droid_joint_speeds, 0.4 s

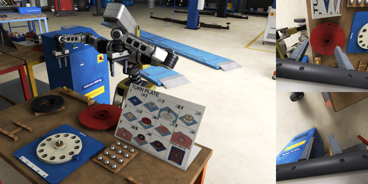R joints 95 117 -84 119 -87 101 104, 217 -505 146, 0 0 -100, 98 -21 0, 34. L joints 112 46 -76 101 -67 115 -42, 390 202 317, 0 0 -100, 97 -25 0, 70. Torso joints 415. Base. Camera 1291 957 793, -73 -51 -45, -58 82 1

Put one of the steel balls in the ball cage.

[0.00, 0.00, 0.00, 0.00, 0.00, 0.00, 0.00, 0.69, 0.00, 0.00, 0.00, 0.00, 0.00, 0.00, 0.00, 0.36, 0.000, 0.006, 0.001, 0.665]
